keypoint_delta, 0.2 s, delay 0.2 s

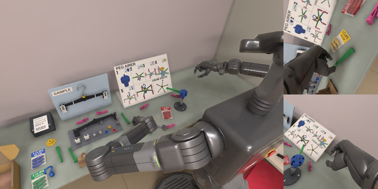R 378 666 916, -42 89 20, -62 -44 65, 11, tips 15 29 124, 15 66 125, 6 44 74, -10 40 66, -22 39 60. L -10 869 616, -34 94 -1, 3 0 -100, 12, tips 15 -28 124, 15 -66 125, 6 -44 74, -10 -40 66, -22 -39 59. Base. Camera 1709, 1 68 73, 100 -1 0

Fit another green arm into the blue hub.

R500500500500500499500500499t500500500i500500500m500500500r500500500l500501499 L496520499498500506498500497t500500500i500500500m500500500r500500500l501500499 B500500500
